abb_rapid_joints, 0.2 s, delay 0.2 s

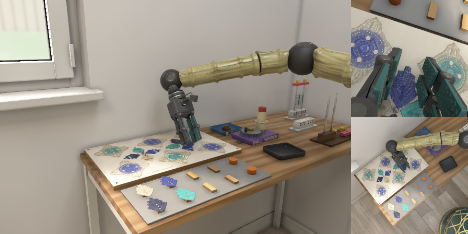R joints 102 35 67 70 133 98 -125, 816 -225 62, -50 24 -83, 42 91 1, 35. Torso joints 510. Base. Camera 388 571 390, 51 -82 -27, -85 -53 0
MoveAbsJ [102.3,35.0,66.7,69.6,133.3,98.0,-124.8], vmax, fine, tool0;
g_MoveTo 34.8;
Set_torso [510.0];
Set_base [0.0,0.0,0.0];

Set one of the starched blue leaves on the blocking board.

MoveAbsJ [102.0,35.1,66.7,69.9,133.1,97.5,-124.8], vmax, fine, tool0;
g_MoveTo 30.9;
Set_base [-0.2,0.0,0.0];
